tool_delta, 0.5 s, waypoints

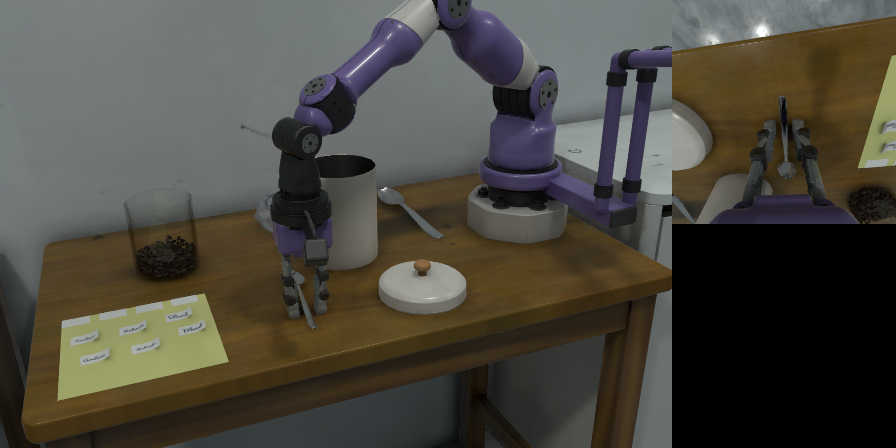R -53 404 711, -1 100 3, -97 0 -26, 20. Camera 419, -2 39 92, 100 4 0

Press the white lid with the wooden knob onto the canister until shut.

R501483453500501495512
